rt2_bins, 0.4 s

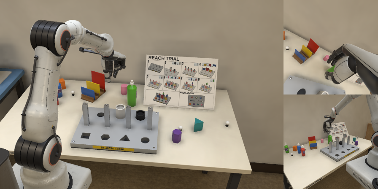R 744 44 981, 3 1 -100, 100 4 3, 36, tips 21 37 177, 34 95 178, 8 95 178, -14 57 94, -30 55 85. Base. Camera -450 -491 1736, 80 24 -56, 30 -95 2

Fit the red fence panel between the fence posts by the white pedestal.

0 179 179 120 127 122 106 186 128 128 128 128 128 128 128 128 128 128 128 128 128 128 128 128 128 128
